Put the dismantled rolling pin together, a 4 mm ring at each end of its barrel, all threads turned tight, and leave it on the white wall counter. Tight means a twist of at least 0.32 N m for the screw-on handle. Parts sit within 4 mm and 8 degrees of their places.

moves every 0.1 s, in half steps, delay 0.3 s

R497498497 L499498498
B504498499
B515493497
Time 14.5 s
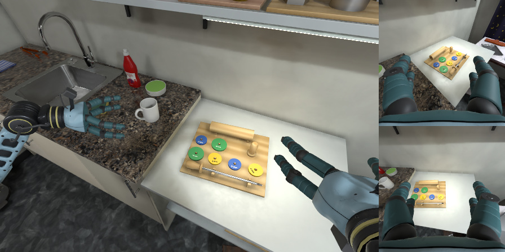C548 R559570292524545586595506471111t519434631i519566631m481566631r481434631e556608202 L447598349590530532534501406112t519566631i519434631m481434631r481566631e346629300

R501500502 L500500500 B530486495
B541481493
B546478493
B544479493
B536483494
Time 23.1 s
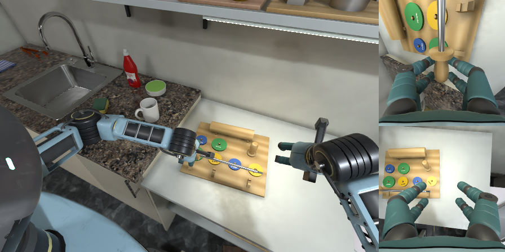C548 R575617322516583554595502468056t519464631i519536631m481536631r481464631e578600223 L500650354508588546470547417017t519515630i519482631m481480631r481518631e421604345

R451582532496500501500e516488532 L439454602517506489500
R443558542486500505500e523498569 L442458597517506489500
R440538547477500508500e510534602 L448462588516506491500
R433522554471500507500e495554630 L450464581516506491500
R418516565466498510500 L447460587516506491500
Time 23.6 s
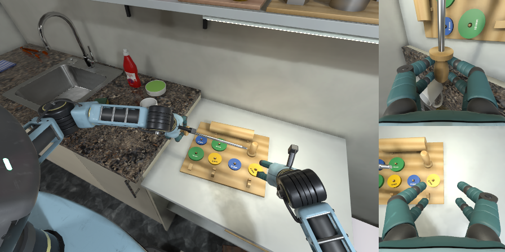C548 R569641326518578559595502468056t519464631i519536631m481536631r481464631e573613220 L488639376518580556469559425017t519515630i519482631m481480631r481518631e402598349

R405514574460498513500 L442456594517506489500
R396512579456498514500e449530683 L438454601517508489500
R393512582456498514500e449492675 L436454602519508488500
R399514579459496511500e451460659 L436454602519506488500
R406518573461498511500e452446637 L439454599519506488500
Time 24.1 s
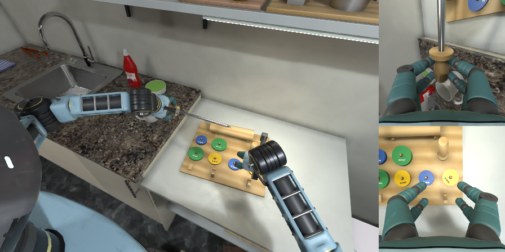C548 R554648338512591540595501467056t519464631i519536631m481536631r481464631e571623248 L477630396526572565470570435017t519515630i519482631m481480631r481518631e387595348

R423524561467498509500e449452610 L444456593517506489500
R439530548473500509500 L451460583515506489500
R458534534483500508500 L462468565513504491500
R472534520490500507500 L471476548510504493500
R488528508 L483484526
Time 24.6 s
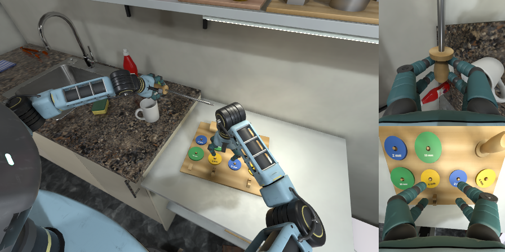C548 R532653355504600509595499469056t519464631i519536631m481536631r481464631e559617282 L464621419535560572473580446017t519515630i519482631m481480631r481518631e377593345

R499518501 L492490512
R501510499 L499494501501500499500
hold
hold
hold
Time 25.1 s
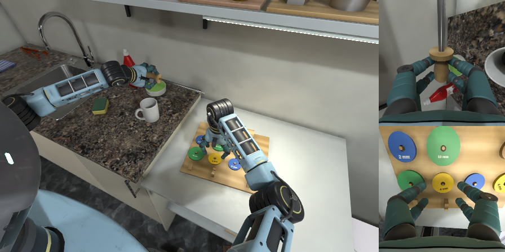C548 R526659360501600499595499469056t519464631i519536631m481536631r481464631e552616289 L458616430540554574475584453017t519515630i519482631m481480631r481518631e374592344

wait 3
R500498494 L503496494
hold
R500498494 L503496494
hold
hold
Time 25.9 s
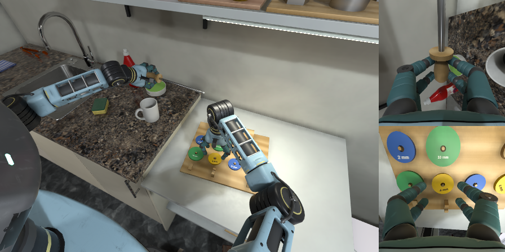C548 R526660360500600500595500469056t519464631i519536631m481536631r481464631e553617289 L458616430540553575475585453017t519515630i519482631m481480631r481518631e374592344

hold
R502506496
R502516496
R503532494
R504544496
R503546497
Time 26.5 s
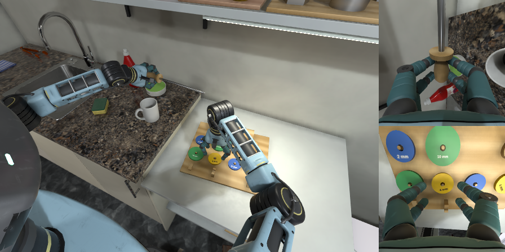C548 R526661359500600500595500469056t519464631i519536631m481536631r481464631e553617288 L459616430540553575475585453017t519515630i519482631m481480631r481518631e375592344

R502542496 Lt500471483m500547465r500456468
R500530497
R500518497
R500508497
hold
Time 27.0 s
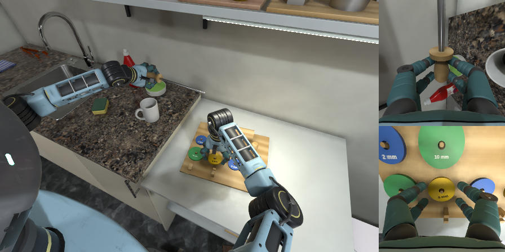C548 R527670359500600500595500469056t519464631i519536631m481536631r481464631e552620287 L459616430540553575475585453017t519515630i519483631m481480631r481518631e375592344

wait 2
Rt500505500i500495500m500495500r500505500
hold
Rt500505500i500495500m500495500r500505500
Rt500505500i500495500m500495500r500505500
Rt500505500i500495500m500495500r500505500
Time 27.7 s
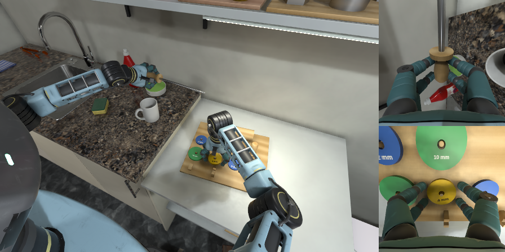C548 R527671359500600500595500469055t519465631i519536631m481536631r481464631e552620287 L459616430540553575475585453017t519515630i519483631m481480631r481518631e375592344

Rt500500501i500499500m500495500r500505500
R500500497t500499500m500500499r500505500
Rt500502499i500496499m500497499r500503499
Rt500507498i500490498m500491498r500507498
Rr500507498
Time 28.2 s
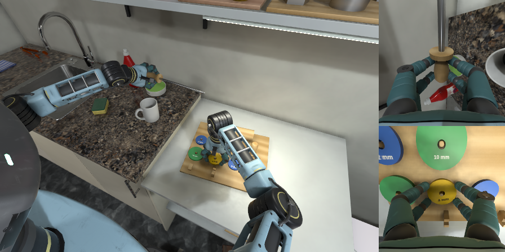C548 R527671359500600500595500469045t519470631i519531631m481530631r481470631e552620287 L459616430540553575475585453017t519515630i519483631m481480631r481518631e375592344

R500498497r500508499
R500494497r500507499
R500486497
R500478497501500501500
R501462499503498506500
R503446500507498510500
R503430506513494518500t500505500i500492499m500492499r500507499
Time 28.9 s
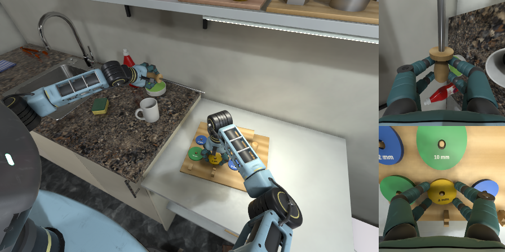C548 R526671359500600500595500469043t519471631i519530631m481529631r481471631e552620287 L459616430540553575475585453017t519515630i519483631m481480631r481518631e375592344

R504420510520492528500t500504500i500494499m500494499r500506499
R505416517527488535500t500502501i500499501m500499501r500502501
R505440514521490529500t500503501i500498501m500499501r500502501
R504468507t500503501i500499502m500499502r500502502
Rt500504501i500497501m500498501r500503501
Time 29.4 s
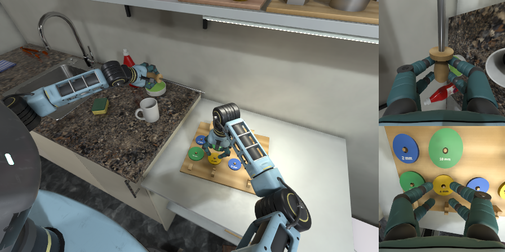C548 R526659361491599507595511472028t519477630i519521629m481520629r481479630e556617285 L459616430540553575475585453017t519515630i519483631m481480631r481518631e375592344

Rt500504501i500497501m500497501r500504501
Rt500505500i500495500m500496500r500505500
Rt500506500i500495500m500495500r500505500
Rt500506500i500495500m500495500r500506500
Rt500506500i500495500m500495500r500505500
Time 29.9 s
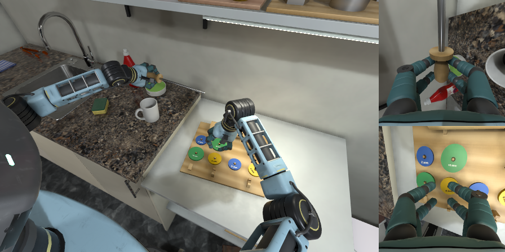C548 R527651363478596515594525478020t519482631i519518631m481518631r481482631e559617283 L459616430540553575475585453017t519515630i519483631m481480631r481518631e375592344

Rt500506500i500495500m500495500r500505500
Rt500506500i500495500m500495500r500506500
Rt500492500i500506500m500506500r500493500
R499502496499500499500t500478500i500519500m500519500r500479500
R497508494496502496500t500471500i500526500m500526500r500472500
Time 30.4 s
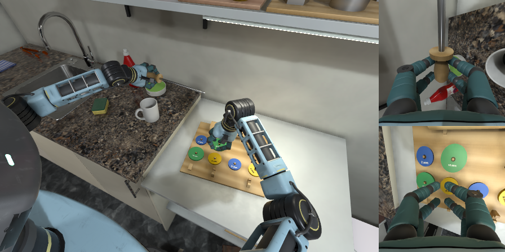C548 R527651363478596515594525478005t519491631i519512631m481512631r481490631e559617283 L459616430540553575475585453017t519515630i519483631m481480631r481518631e375592344

R499516493493504490500
R498524491491504487500t500489499
R496528490488504484500
R496530490488506484500
R496532490487506482500
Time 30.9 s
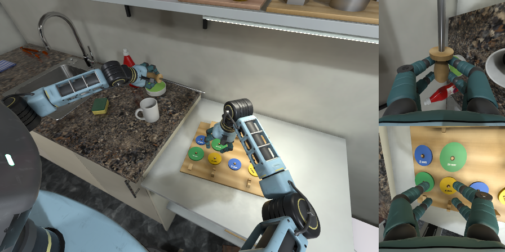C548 R527653363480597513595523477048t519467632i519531632m481531631r481469632e559617283 L459616430540553575475585453017t519515630i519483631m481480631r481518631e375592344

R498532489488506481500
R496532490489504483500
R498530491492504486500
R499530493495504491500
R500530494
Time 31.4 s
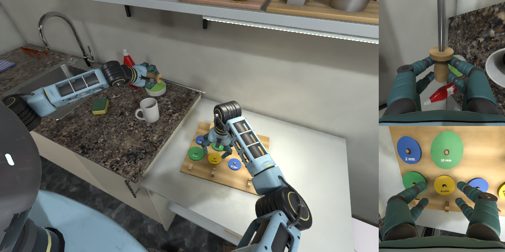C548 R526660361493600504596508471056t519463631i519536631m481536631r481464631e555617286 L459616430540553575475585453017t519515630i519483631m481480631r481518631e375592344

R500530494499500499500
R500528497
R500526497
R500522497
R500516497
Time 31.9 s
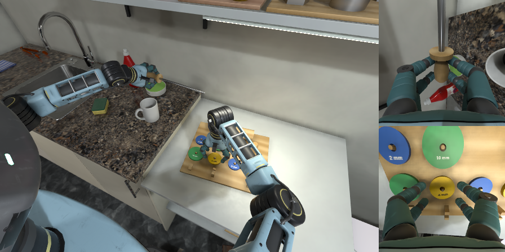C548 R526667360500600500595500469056t519463631i519536631m481536631r481464631e553618288 L459616430540553575475585453017t519515630i519483631m481480631r481518631e375592344

R500510497
hold
hold
hold
Rt500505500i500495500m500495500r500505500
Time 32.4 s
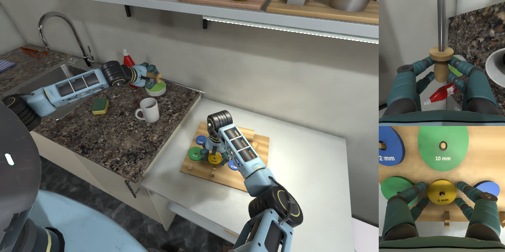C548 R526671360500600500595500470056t519463631i519536631m481536631r481464631e552619287 L459616430540553575475585453017t519515630i519483631m481480631r481518631e375592344

hold
Rt500505500
Rt500505500i500495500m500495500r500505500
Rt500505500i500495500m500495500r500505500
Rt500505500i500495500m500495500r500505500
Rt500501500i500495500m500495500r500505500
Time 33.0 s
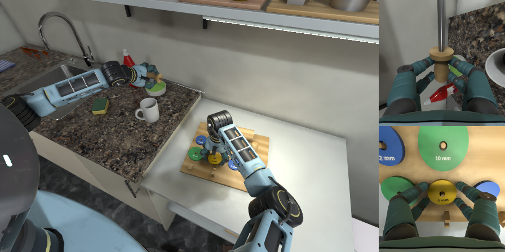C548 R526671360500600500595500469049t519468631i519534631m481533631r481466631e552619287 L459616430540553575475585453017t519515630i519483631m481480631r481518631e375592344

Rt500499500i500499500m500500499r500505500
R500504497r500506500
hold
Rr500506500
Rt500503499i500494499m500495500r500505499
Rt500507499i500489498m500490499r500510498
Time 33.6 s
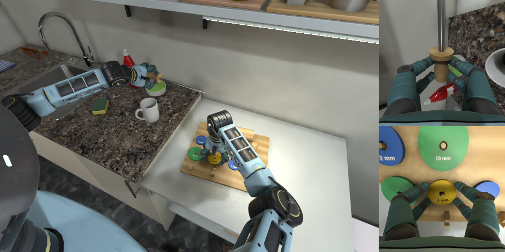C548 R526671360500600500595500469045t519470631i519532631m481531631r481470632e552619287 L458616430540553575475585453017t519515630i519483631m481480631r481518631e375592344

Ri500488498m500489499r500511498
Rt500506499r500511498 Lt500471484i500544466
hold
Ri500491499
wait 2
R502500496
R502496496
R502490496
R500484497
R500482497
R500486497
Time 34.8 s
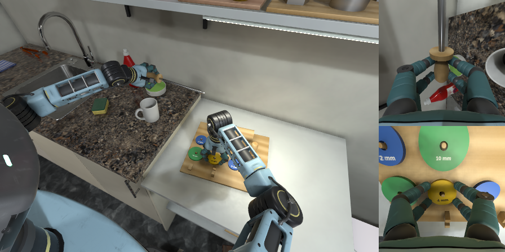C548 R526671360500600500595500469041t519472631i519530631m481529631r481471631e552619287 L459616430540553575475585453016t519516630i519483631m481480631r481518631e375592344

R500492497
hold
hold
hold
R500496497
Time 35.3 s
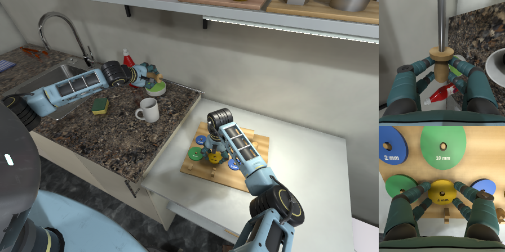C548 R526669360500600500595500470041t519472631i519530631m481529631r481472631e553618288 L459616430540553575475585453016t519516630i519483631m481480631r481518631e375592344

R500490497
R500482497
R500472497501500501500
R501454499505498506500
R501438501509496513500
R504424507516492523500
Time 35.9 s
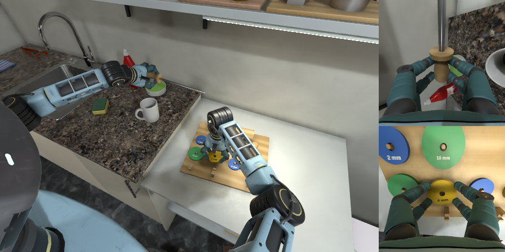C548 R526667360500600500595500470041t519472631i519530631m481529631r481472631e553618288 L459616430540553575475585453016t519516630i519483631m481480631r481518631e375592344

R504418513523490533500e523494481
R506416521531486542500
R509418527538484547500
R509422533543482550500
R511426536546482553500
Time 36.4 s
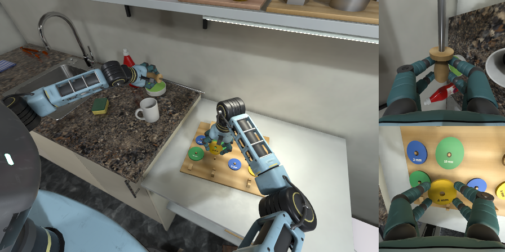C548 R526652362484598511595518475041t519472631i519530631m481530631r481472631e557615285 L459616430540553575475585453016t519516630i519483631m481480631r481518631e375592344

R511428539549484553500
R511430539550484554500
R510432540552486553500
R508434539553488552500
R507434540555490550500
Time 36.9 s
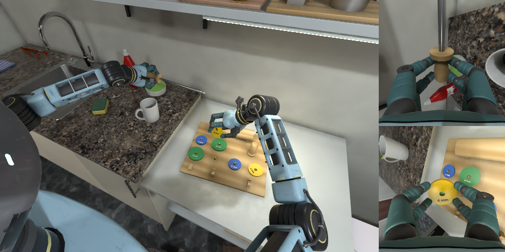C548 R527635371447577536582557500041t519472631i519530631m481530631r481472631e562617279 L459616430540553575475585453016t519516630i519483631m481480631r481518631e375592344

R507436540553492549500
R500442541549494544500
R490450539544496539500
R479462539534498531500
R470472536526500522500
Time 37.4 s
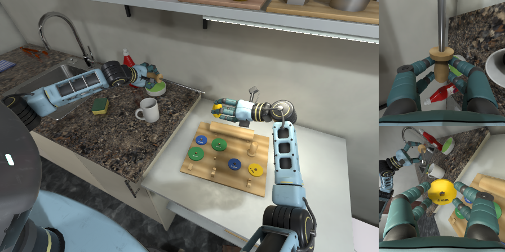C548 R529619380421534552555577534041t519472631i519530631m481530631r481472631e558622279 L459616430540553575475585453016t519516630i519483631m481480631r481518631e375592344

R465484530515500513500
R465492524508500506500
R473498514
R481500509
hold
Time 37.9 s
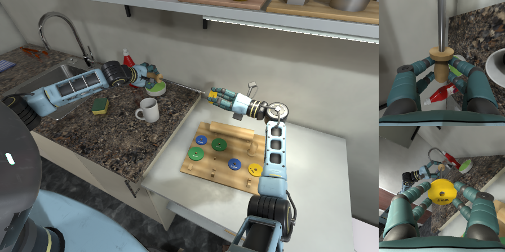C548 R524612389416506555539577551041t519472631i519530631m481530631r481472631e550624285 L459616430540553575475585453016t519516630i519483631m481480631r481518631e375592344

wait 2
R499498496
R496498496
R493496498
R490496498
R489494500
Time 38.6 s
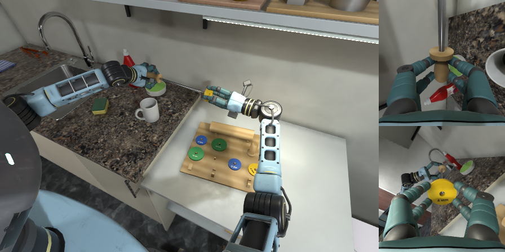C548 R521612391416506555539576551041t519472631i519530631m481530631r481472631e548623288 L459616430540553575475585453016t519516630i519483631m481480631r481518631e375592344

R487496501
R487498501
R489500502
R489500502
R490498504
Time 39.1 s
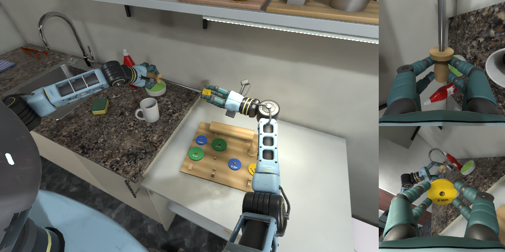C548 R518612392416506555539576551041t519472631i519530631m481530631r481472631e548624288 L459616430540553575475585453016t519516630i519483631m481480631r481518631e375592344

R488498505
R490498504
R489498502
R489498502
R487498504
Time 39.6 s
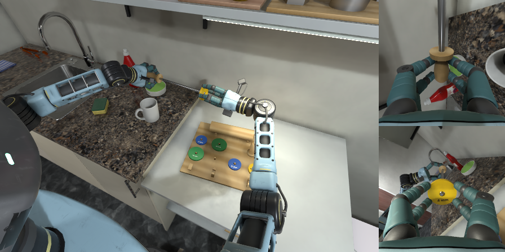C548 R516612393416506555539576551041t519472631i519530631m481530631r481472631e546623289 L459616430540553575475585453016t519516630i519483631m481480631r481518631e375592344

R488500505
R490500504
R490500504
R489498502
R489498502
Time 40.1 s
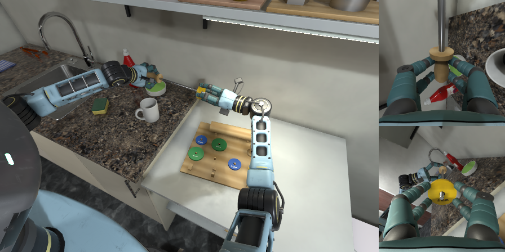C548 R513612395416506555539576552041t519472631i519530631m481530631r481472631e545623290 L459616430540553575475585453017t519516630i519483631m481480631r481518631e375592344

R489500502
R490500504
R491500502
hold
hold
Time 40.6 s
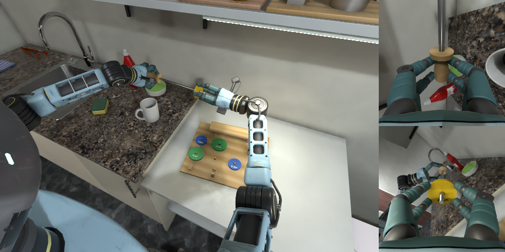C548 R511612397416506555539576552041t519472631i519530631m481530631r481472631e544622292 L459616430540553575475585453016t519516630i519483631m481480631r481518631e375592344

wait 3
Rt500502500i500495499m500495499r500504499
R502498496t500501500i500501500m500501500r500501500
R503496494t500498500i500502500m500502500r500498500e493500504
R506496492t500496500i500504500m500504500r500496500
R512496486t500489500i500510500m500510500r500489500
R521498481t500489500m500510500r500489500
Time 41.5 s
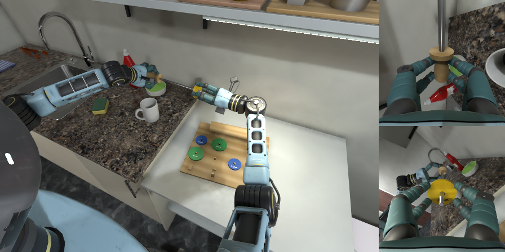C548 R510613397416506555539576551043t519471631i519531631m481531631r481471631e543622292 L459616430540553575475585453017t519516630i519483631m481480631r481518631e375592344

R534498474497502500500t500493500i500506500m500506500r500492500
R544500468492504500500r500497500
R550504465480508499500
R549512468470512497500
R545520475459516497500 Lt500472485m500547464
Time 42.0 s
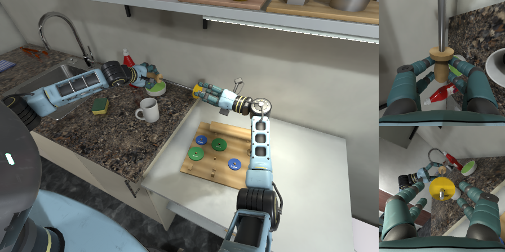C548 R515612394417507555540577550063t519460631i519540631m481540631r481460631e544623290 L459616430540553575475585453017t519516630i519483631m481480631r481518631e375592344

R539526480449522498500
R533530486443528498500
R530532488441532498500
R529532490441536498500
R529532490441540498500
